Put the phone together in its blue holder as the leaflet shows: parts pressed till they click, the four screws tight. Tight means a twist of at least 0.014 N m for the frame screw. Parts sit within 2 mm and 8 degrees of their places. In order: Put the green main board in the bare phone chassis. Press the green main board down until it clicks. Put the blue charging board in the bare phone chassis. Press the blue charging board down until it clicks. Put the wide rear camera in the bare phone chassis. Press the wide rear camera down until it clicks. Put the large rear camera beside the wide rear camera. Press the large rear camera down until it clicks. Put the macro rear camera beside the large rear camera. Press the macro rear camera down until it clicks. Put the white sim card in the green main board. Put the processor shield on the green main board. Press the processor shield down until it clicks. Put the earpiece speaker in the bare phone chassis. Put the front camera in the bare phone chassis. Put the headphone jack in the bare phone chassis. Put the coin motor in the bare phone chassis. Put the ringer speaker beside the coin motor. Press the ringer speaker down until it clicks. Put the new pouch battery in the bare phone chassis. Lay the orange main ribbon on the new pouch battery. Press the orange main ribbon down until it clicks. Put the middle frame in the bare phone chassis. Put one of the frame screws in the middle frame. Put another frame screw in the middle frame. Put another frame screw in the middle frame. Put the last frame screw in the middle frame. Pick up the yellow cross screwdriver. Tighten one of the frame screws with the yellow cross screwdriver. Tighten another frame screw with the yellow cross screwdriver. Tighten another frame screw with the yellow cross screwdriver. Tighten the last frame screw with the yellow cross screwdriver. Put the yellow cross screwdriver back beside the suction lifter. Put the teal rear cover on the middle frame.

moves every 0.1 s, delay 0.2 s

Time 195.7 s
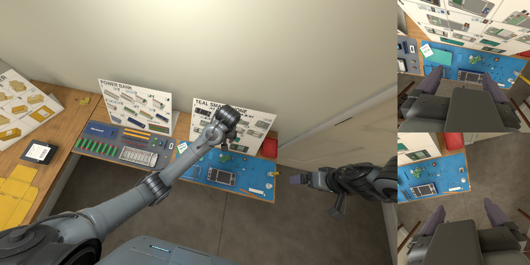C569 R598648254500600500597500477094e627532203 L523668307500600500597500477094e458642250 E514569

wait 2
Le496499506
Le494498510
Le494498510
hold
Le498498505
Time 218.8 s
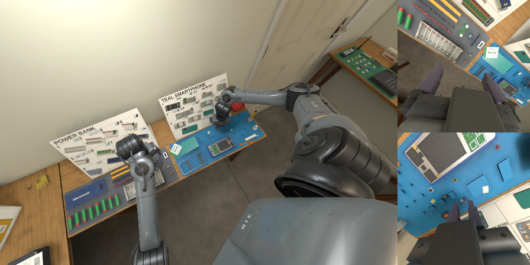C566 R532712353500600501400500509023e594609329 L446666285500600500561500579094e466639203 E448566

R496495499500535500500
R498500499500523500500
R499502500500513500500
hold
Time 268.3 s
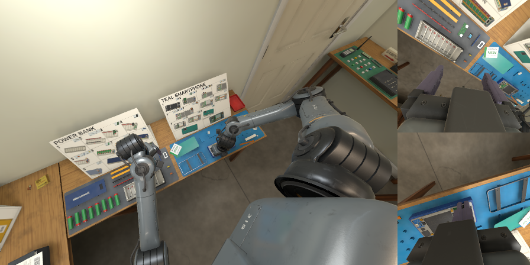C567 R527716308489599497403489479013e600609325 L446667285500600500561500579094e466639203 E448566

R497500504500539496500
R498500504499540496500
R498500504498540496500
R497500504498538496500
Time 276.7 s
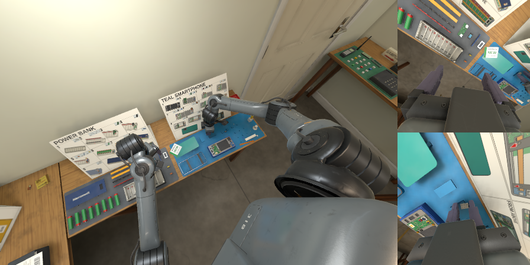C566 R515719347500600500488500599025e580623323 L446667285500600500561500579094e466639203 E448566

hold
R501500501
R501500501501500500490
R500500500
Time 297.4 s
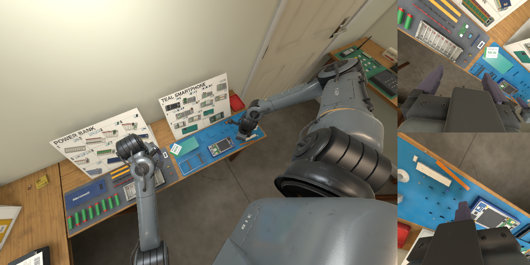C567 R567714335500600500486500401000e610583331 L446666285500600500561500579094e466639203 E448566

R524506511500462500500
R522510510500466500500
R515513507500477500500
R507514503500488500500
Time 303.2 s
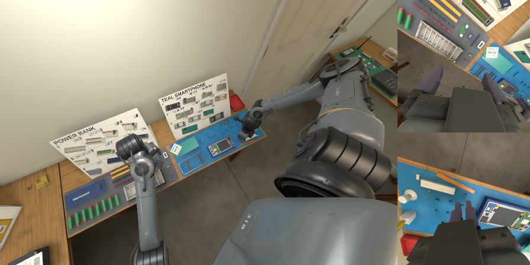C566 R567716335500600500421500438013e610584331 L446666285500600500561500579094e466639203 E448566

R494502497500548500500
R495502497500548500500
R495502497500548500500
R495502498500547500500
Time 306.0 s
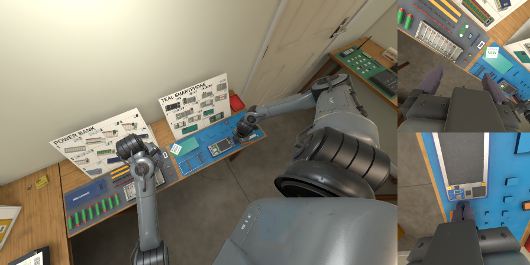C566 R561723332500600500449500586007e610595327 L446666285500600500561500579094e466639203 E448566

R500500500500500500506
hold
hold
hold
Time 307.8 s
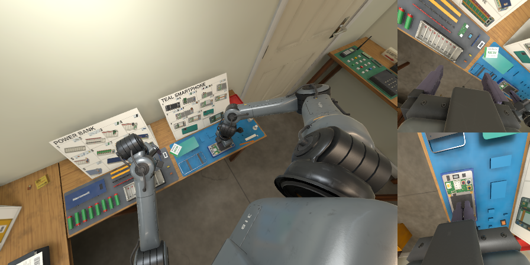C567 R526710320500600500453500588007e595612326 L446666285500600500561500579094e466639203 E448566

R483514494
R494509497
hold
R500500501
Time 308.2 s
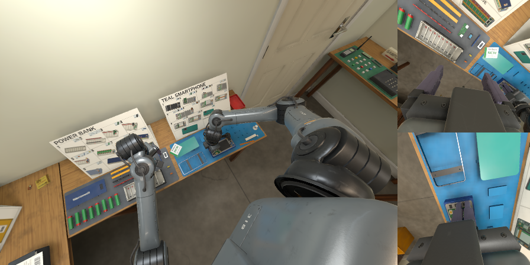C567 R517715316500600500454500589007e587620323 L446666285500600500561500579094e466639203 E448566

hold
hold
hold
hold
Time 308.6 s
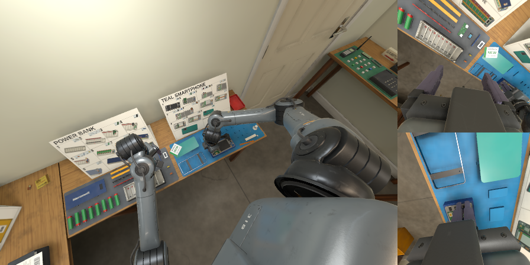C566 R517715317500600500454500589007e587620323 L446666285500600500561500579094e466639203 E448566

R500504500
R500508500
R500507500
R500502500500500500510
R500500500500500500506
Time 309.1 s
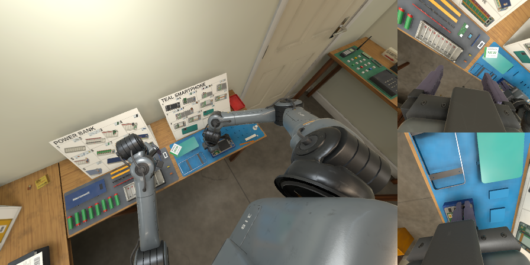C566 R517717317500600500454500589007e587621323 L446666285500600500561500579094e466639203 E448566

hold
R500500500
hold
hold
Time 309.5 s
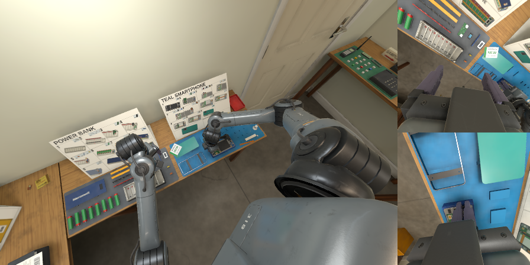C566 R517717317500600500454500589017e587621323 L446666285500600500561500579094e466639203 E448566

hold
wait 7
R502493501500498500500
R505487502500494500504
R515486505500485500500
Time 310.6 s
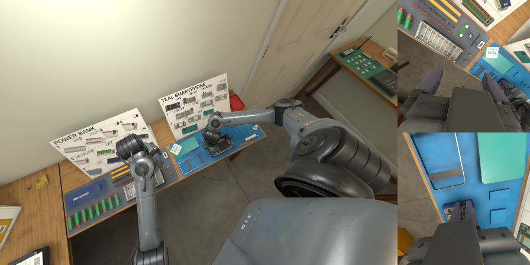C566 R517716317500600500453500588013e587620323 L446666285500600500561500579094e466639203 E448566

R524489507500474500500
R532495510500468500500
R534499510500465500500
R534501510500464500500
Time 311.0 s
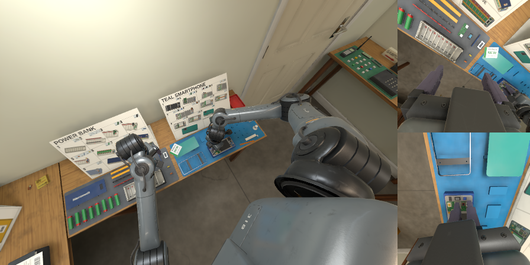C567 R525712319500600500430500571017e595611327 L446666285500600500561500579094e466639203 E448566

R534502511500463500500
R535502511500463500500
R535501511500464500500
R534501511500464500500
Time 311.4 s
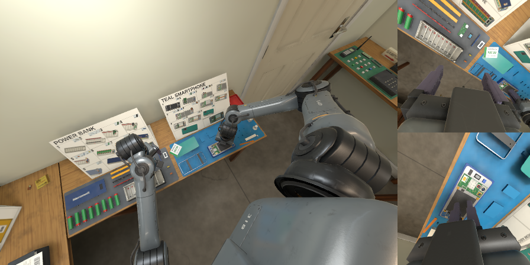C566 R540712324500600500403500524017e603599330 L446666285500600500561500579094e466639203 E448566

R534502511500463500500
R534502511500463500500
R534501510500463500500
R534501511500463500500
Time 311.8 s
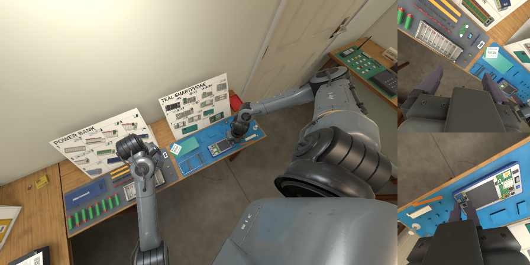C566 R555713329500600500405500468017e608588331 L446666285500600500561500579094e466639203 E448566

R535502511500464500500
R535502511500464500500
R534501511500463500500
R533501511500463500500
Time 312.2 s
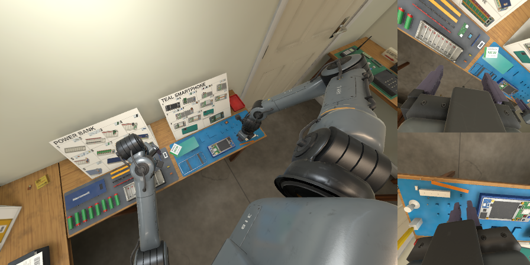C566 R570714334500600500436500423017e611579332 L446666285500600500561500579094e466639203 E448566

R534502510500463500500
R534502511500464500500
R534503510500465500500
R531506510500467500500
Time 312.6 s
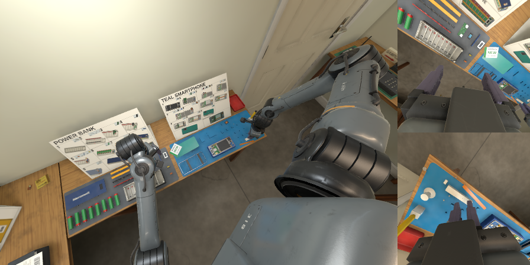C566 R585714338500600500487500401017e612574332 L446666285500600500561500579094e466639203 E448566

R527510508500471500500
R518513505500480500500
R510513502500489500500
R503508501500495500500
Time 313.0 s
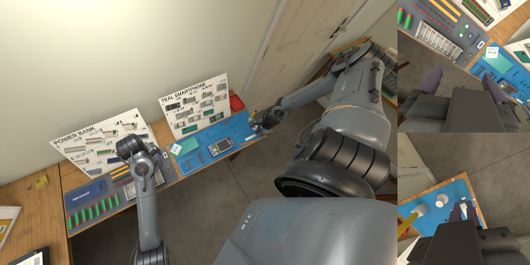C566 R598718343500600500533500406017e613575331 L446666285500600500561500579094e466639203 E448566

hold
R500500501
hold
hold
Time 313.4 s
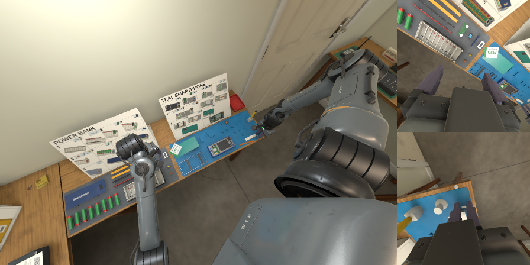C567 R600721343500600500539500408017e613577331 L446666285500600500561500579094e466639203 E448566

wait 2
R500506500
R500511500
R500508500
hold
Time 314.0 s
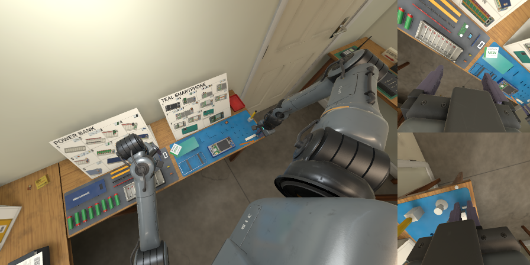C566 R600723343500600500539500408017e613580330 L446666285500600500561500579094e466639203 E448566

hold
R500500499500500500492
hold
R500500500
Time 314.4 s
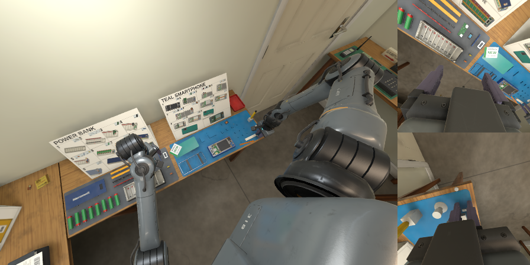C566 R600724343500600500539500408017e613580330 L446666285500600500561500579094e466639203 E448566

hold
hold
hold
R500500500500500500497
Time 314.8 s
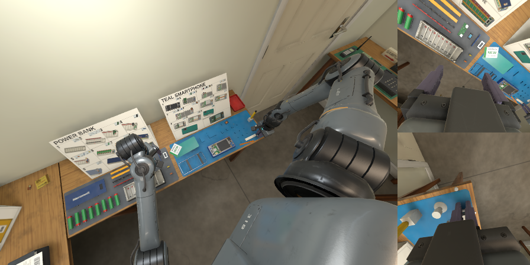C566 R600724343500600500539500408011e613580330 L446666285500600500561500579094e466639203 E448566

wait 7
R499492499500501500500
R496484498500502500500
R487477495500507500500
R477475490500513500500
R469479486500517500500
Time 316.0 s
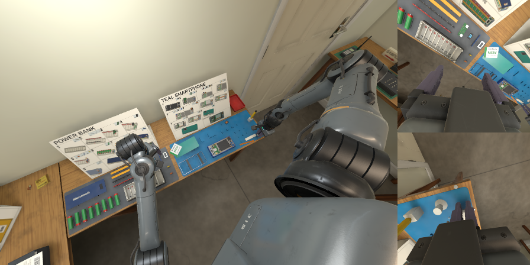C567 R599719342500600500537500407011e613574331 L446666285500600500561500579094e466639203 E448566

R465485483499520500500
R463489481499521500500
R461492482500522500500
R460495481500522500500
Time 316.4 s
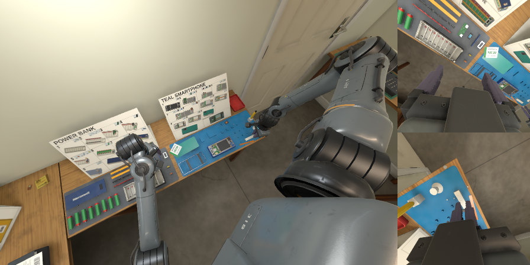C566 R583710335500600500506500400011e612570332 L446666285500600500561500579094e466639203 E448566

R459496481500523500500
R459498480500523500500
R458498480500523500500
R458499480500523500500
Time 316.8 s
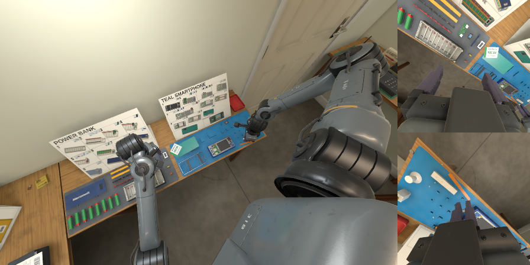C566 R567708328500600500476500403011e611578332 L446666285500600500561500579094e466639203 E448566

R458499481500524500500
R459499481500524500500e484534499
R460500481500523500500
R461502482500522500500
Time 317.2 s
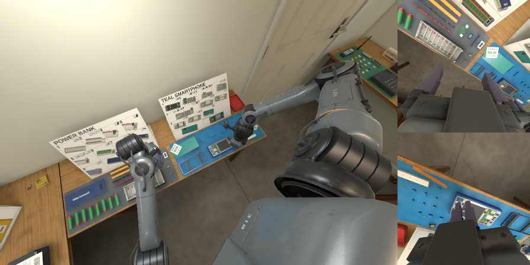C566 R549707319500600500443500418011e606592331 L446666285500600500561500579094e466639203 E448566

R463505482500521500500
R467510483500519500500
R471514486500516500500
R481516491500510500500
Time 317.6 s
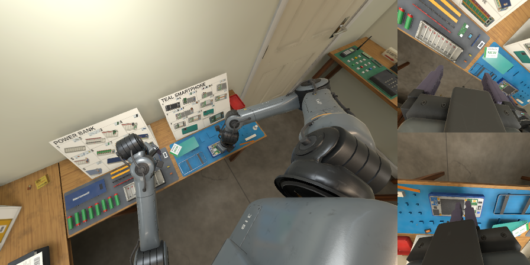C566 R532709311500600500420500441011e596608329 L446666285500600500561500579094e466639203 E448566

R491515496500505500500
R498510499
hold
R500500500500500500500
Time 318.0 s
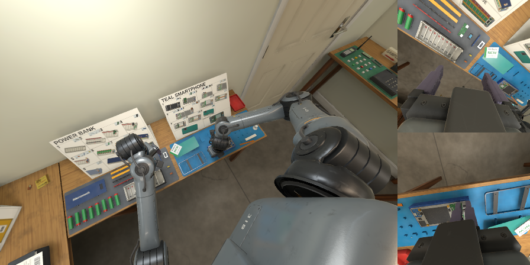C567 R525715307500600500412500452011e591615326 L446666285500600500561500579094e466639203 E448566

hold
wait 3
R500504500
R500508500
hold
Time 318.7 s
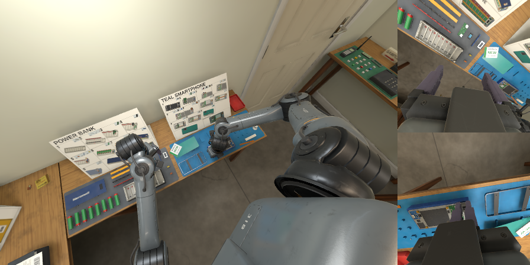C566 R525716307500600500412500452011e591615326 L446666285500600500561500579094e466639203 E448566

R499501500500500500506
R499500500
hold
hold
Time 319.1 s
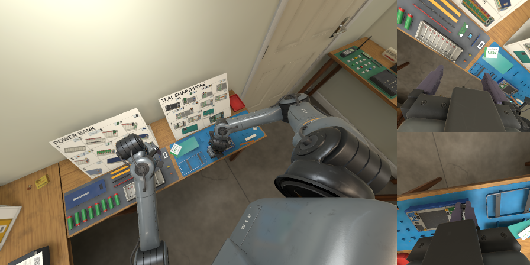C567 R524717307500600500412500452015e591616325 L446666285500600500561500579094e466639203 E448566

hold
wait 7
R502493501500499500500
R506486503500497500497
R519485510500491500500
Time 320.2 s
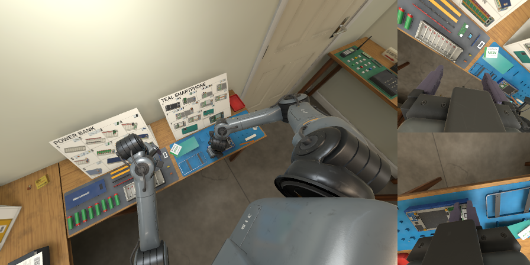C566 R525717307500600500412500452017e591616326 L446666285500600500561500579094e466639203 E448566

R532489516500484500500
R540495519500480500500
R543499521499478500500
R544501521499478500500
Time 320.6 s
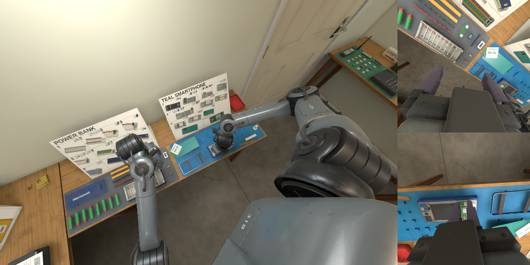C567 R535712312500600500422500437015e600604329 L446666285500600500561500579094e466639203 E448566

R545502522500478500500
R545502522500478500500
R544502522500477501500
R544502522500477501500
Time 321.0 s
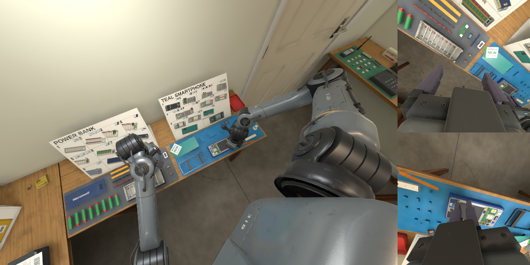C566 R557712323501600500451500413014e608588331 L446666285500600500561500579094e466639203 E448566

R544502522500478500500
R545502521500478500500
R544502521500477500500
R544502522500477500500
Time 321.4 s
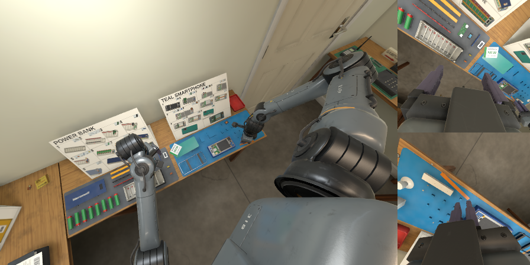C566 R573713332500600500479500402014e611577332 L446666285500600500561500579094e466639203 E448566

R544502522500478500500
R544502522500478500500
R543504520500478500500
R540507519501480500500
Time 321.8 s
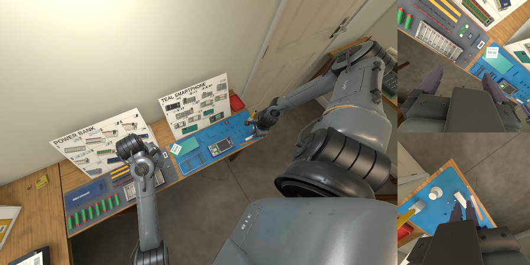C566 R593714341500600500514500401014e612572332 L446666285500600500561500579094e466639203 E448566

R535510517501482500500
R525513511500487500500
R513515506500493500500
R505510502
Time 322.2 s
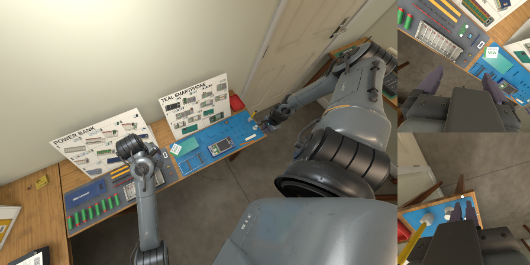C566 R610718349500600500542500409014e613575331 L446666285500600500561500579094e466639203 E448566

R501503501
hold
hold
hold
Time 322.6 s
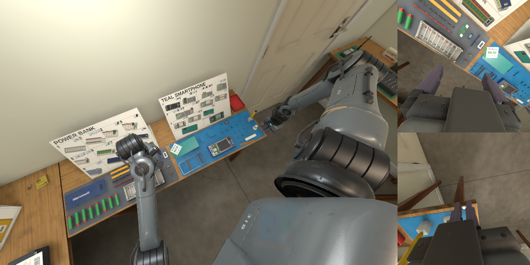C567 R612721351500600500545500411014e613578330 L446666285500600500561500579094e466639203 E448566

hold
hold
R500506500
R500511500
R499508499
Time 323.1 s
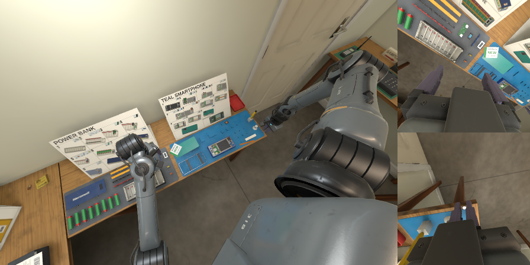C566 R612722351500600500545500411014e613579330 L446666285500600500561500579094e466639203 E448566

R500502500
hold
R500500500499500500493
hold
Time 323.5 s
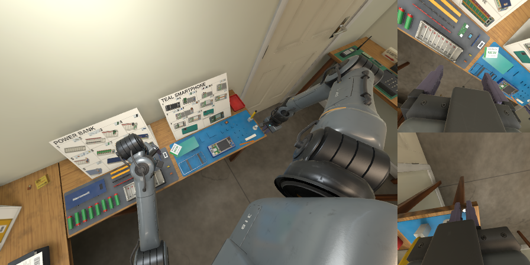C567 R612724351500600500545500411014e613581329 L446666285500600500561500579094e466639203 E448566

hold
hold
hold
hold
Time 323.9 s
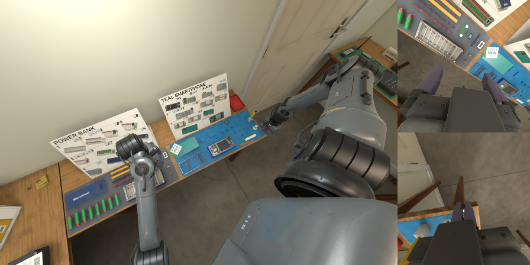C566 R612724351500600500545500411008e613581329 L446666285500600500561500579094e466639203 E448566

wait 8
R499492500501502500500
R497484499501505500500
R492481498500517500500
R485483496499530500500
R480488494500538500500
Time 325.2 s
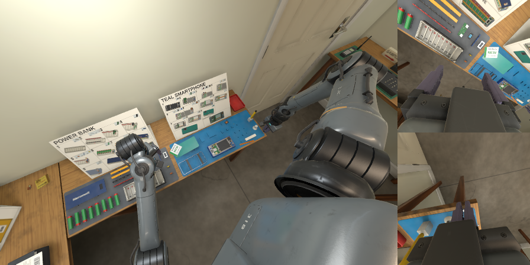C567 R610718350500600500534500406008e613575331 L446666285500600500561500579094e466639203 E448566

R477493493500542500500
R477496492500544500500
R476498494500545500500
R476499494500545500500
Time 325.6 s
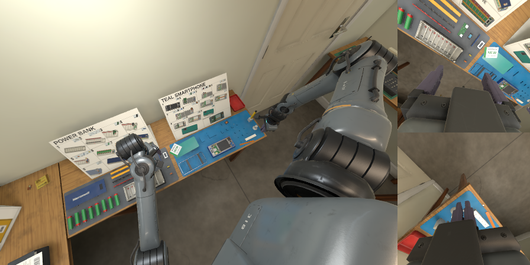C566 R602715347500600500481500402008e612572331 L446666285500600500561500579094e466639203 E448566

R476499493500545500500
R476499493500546500500
R476499492500546500500
R476499492500545500500
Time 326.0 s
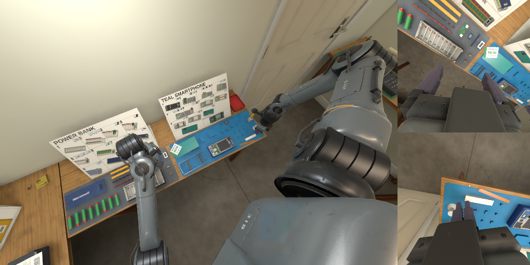C566 R591714345500600500423500437008e612573332 L446666285500600500561500579094e466639203 E448566

R476499493500545500500
R477499493500546500500
R476499493500546500500
R476499493500545500500
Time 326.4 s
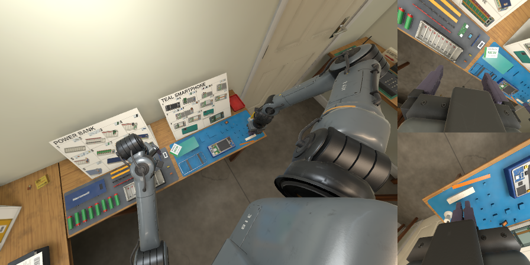C567 R581714341500600500400500501008e611576332 L446666285500600500561500579094e466639203 E448566

R476499494500545500500
R477499493500546500500
R476499493500546500500
R476499493500545500500
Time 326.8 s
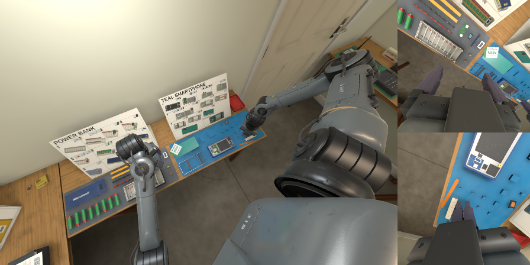C566 R570713338500600500424500565008e610580332 L446666285500600500561500579094e466639203 E448566

R476499493500545500500
R477499493500546500500
R476499493500546500500
R476500493500544500500e491516500
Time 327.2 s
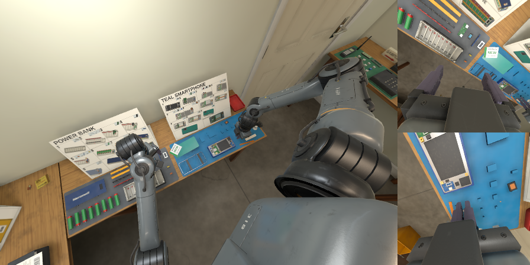C566 R560713335500600500483500599008e609587331 L446666285500600500561500579094e466639203 E448566

R479503494500540500500
R485507496500530500500
R491509497500518500500
R497506498500508500500
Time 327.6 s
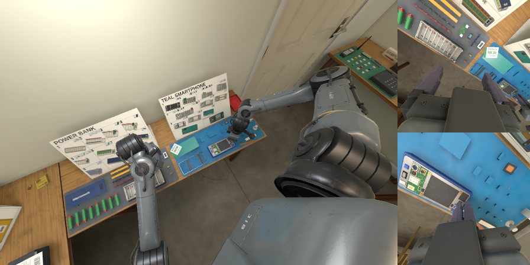C567 R550714332500600500544500590008e605594331 L446667285500600500561500579094e466639203 E448566

R499502500
hold
hold
hold
